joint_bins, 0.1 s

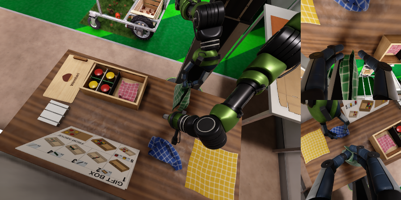R joints -20 -18 136 14 -70 119, 443 -117 352, 49 -19 -85, -34 -94 0, 0, tips 0 -5 146, 12 5 147, -12 5 148. L joints -24 41 39 45 -81 112, 566 -103 224, -31 0 -95, -3 -100 2, 34, tips 0 26 145, 12 -25 147, -12 -25 147. Torso joints 843. Base. Camera 776 -191 813, -41 -8 -91, -34 94 7

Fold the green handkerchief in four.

128 128 128 128 128 128 0 128 128 128 128 128 128 128 128 128 128 126 129 130 129 127 58 128 124 127 128 130 127 128 131 127 128 128 128 128
